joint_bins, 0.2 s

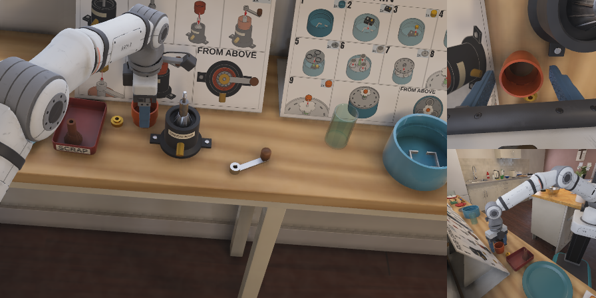R joints 43 60 55 0 64 62, 588 -484 42, 0 0 -100, -97 26 0, 78. Torso joints 537. Camera -305 -253 1055, 57 -28 -78, -31 -94 11

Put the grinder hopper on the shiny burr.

128 128 128 128 128 128 180 128
